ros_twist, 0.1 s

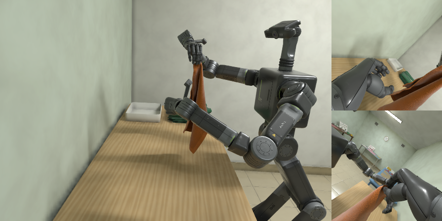R 415 -34 552, -13 49 -86, -23 83 50, 0, tips 16 48 121, 16 60 125, 4 55 124, -12 53 122, -28 55 109. L 503 103 375, -36 -90 -26, -93 37 0, 36, tips 15 -21 125, 21 -72 125, 4 -72 125, -12 -73 122, -27 -75 110. Base. Camera 535 1233 678, 2 -96 -29, -100 -4 5

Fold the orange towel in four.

right_twist: {linear: {x: 0.002, y: 0.014, z: 0.000}, angular: {x: 0.00, y: 0.00, z: 0.00}}
right_gripper: {position: 0.000}
right_thumb: {thumb_x: 0.000, thumb_y: 0.000, thumb_z: 0.000}
right_index: {index_x: 0.000, index_y: 0.000, index_z: 0.000}
right_middle: {middle_x: 0.000, middle_y: 0.000, middle_z: 0.000}
right_ring: {ring_x: 0.000, ring_y: 0.000, ring_z: 0.000}
right_little: {little_x: 0.000, little_y: 0.000, little_z: 0.000}
left_twist: {linear: {x: 0.002, y: 0.012, z: -0.002}, angular: {x: 0.00, y: 0.00, z: 0.00}}
left_gripper: {position: 0.037}
left_thumb: {thumb_x: 0.000, thumb_y: 0.000, thumb_z: 0.000}
left_index: {index_x: 0.000, index_y: 0.000, index_z: 0.000}
left_middle: {middle_x: 0.000, middle_y: 0.000, middle_z: 0.000}
left_ring: {ring_x: 0.000, ring_y: 0.000, ring_z: 0.000}
left_little: {little_x: 0.000, little_y: 0.000, little_z: 0.000}
cmd_vel: {linear: {x: 0.001, y: 0.006}, angular: {z: 0.00}}
